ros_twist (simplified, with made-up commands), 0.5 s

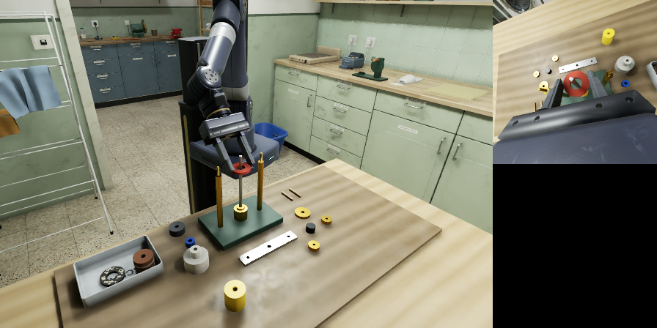R 413 -349 1014, 69 -14 -71, -21 -98 -1, 49. Base. Camera 849 -804 1360, -59 65 -48, 73 68 1

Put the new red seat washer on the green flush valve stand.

twist: {linear: {x: 0.000, y: 0.000, z: -0.184}, angular: {x: 0.00, y: 0.00, z: 0.00}}
gripper: {position: 0.041}
cmd_vel: {linear: {x: 0.000, y: 0.000}, angular: {z: 0.000}}
